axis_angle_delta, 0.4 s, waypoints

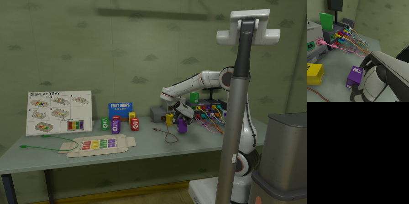R 563 78 895, 31 -3 -95, -7 -100 0, 33, tips 22 29 162, 23 102 159, 9 64 89, -14 61 79, -31 60 72. Base. Camera -557 543 1391, 94 -21 -27, -22 -98 1

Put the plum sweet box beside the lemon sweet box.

position: 6.0 3.5 -0.1; rotation: 0.13 -0.06 -0.99 2.2; gripper: 1.8; thumb: 0.1 0.7 -0.1; index: 0.1 -0.6 -0.2; middle: 0.0 0.0 0.0; ring: 0.0 0.0 0.0; little: 0.1 0.0 0.0
base: 0.0 0.0 0.0
